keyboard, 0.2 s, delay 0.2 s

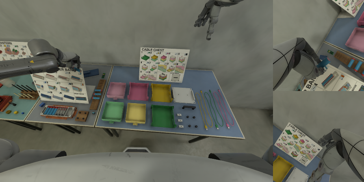R 301 230 497, 0 100 0, 1 0 100, 104, tips 9 -10 133, 25 112 135, 7 113 135, -11 113 131. L -400 481 513, -21 98 7, -44 -3 -90, 5, tips 16 -35 134, 17 -64 135, 7 -48 68, -11 -47 60. Base. Camera 787, 0 82 57, 100 0 0

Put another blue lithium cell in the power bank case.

L> a43 r1 s33 k1 e13 j1 x5
